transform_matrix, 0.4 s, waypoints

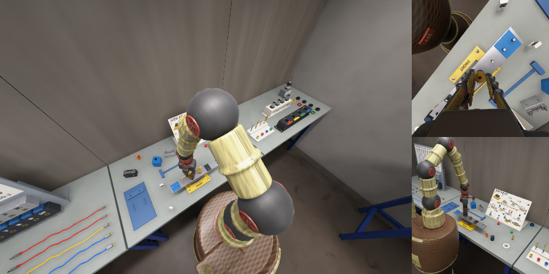R 397 35 976, 0 0 -100, 71 71 0, 28. Base. Camera 40 150 1822, 52 -35 -78, -55 -84 0
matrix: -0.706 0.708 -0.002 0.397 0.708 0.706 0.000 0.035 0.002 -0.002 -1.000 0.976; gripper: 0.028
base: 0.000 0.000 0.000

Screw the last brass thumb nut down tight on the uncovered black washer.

matrix: -0.706 0.708 -0.002 0.397 0.708 0.706 0.000 0.035 0.001 -0.001 -1.000 0.970; gripper: 0.023
